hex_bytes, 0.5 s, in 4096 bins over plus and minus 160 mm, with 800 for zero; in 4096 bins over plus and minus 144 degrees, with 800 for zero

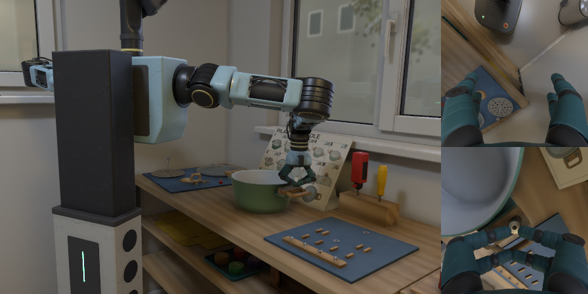R 266 336 1192, 0 100 0, 100 0 -2, 8, tips 19 -12 109, 19 12 109, -19 2 105, -19 -10 106. L -388 157 1448, 0 100 -1, -99 0 13, 112, tips 19 66 131, 19 -66 131, -19 -66 131, -19 66 131. Base. Camera 446, 0 16 99, 100 -1 0

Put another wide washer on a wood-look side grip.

8148068327FB7FF7F9FFF800800800800800800800800800800800800800800800800800800000800800800800800800800800800800800800800800800
